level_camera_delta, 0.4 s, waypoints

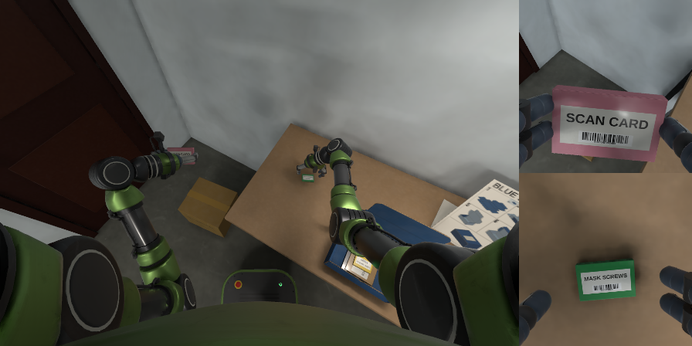R 245 894 513, 2 99 10, 100 -2 -7, 85, tips 0 -52 146, 12 50 147, -12 50 146. L -260 569 392, -1 71 71, 100 0 1, 80, tips 0 50 145, 12 -47 147, -12 -47 147. Base. Head 0 60. Camera 1770, 0 87 50, 100 0 0

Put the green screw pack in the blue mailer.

R501540500492500501501t500500500i500500500m500500500 L500500500500500500485t500486500i500512500m500511500 B500500500
